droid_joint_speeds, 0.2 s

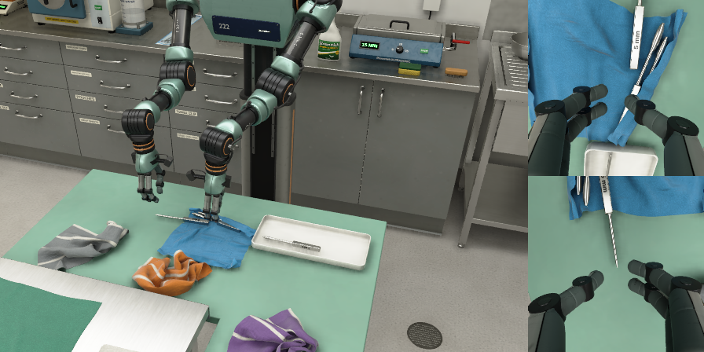R joints 35 -11 60 -2 -95 6, 595 -112 937, 0 12 -99, 100 1 0, 27, tips 0 -23 145, 12 21 147, -12 21 146. L joints 39 -15 50 -9 -88 15, 601 79 918, 1 -6 -100, -100 -10 0, 19, tips 0 18 146, 12 -17 147, -12 -17 147. Torso joints 860. Base. Camera 1770 616 1884, -79 -27 -55, -32 95 1

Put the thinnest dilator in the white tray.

[-0.01, 0.01, 0.01, 0.01, -0.01, 0.00, 0.79, 0.000, 0.000, 0.000, 0.000, 0.000, 0.000, 0.000, 0.000, 0.000, 0.00, -0.01, 0.01, -0.01, 0.00, 0.00, 0.85, 0.000, 0.000, 0.000, 0.000, 0.000, 0.000, 0.000, 0.000, 0.000, 0.000, -0.003, -0.008, 0.00]
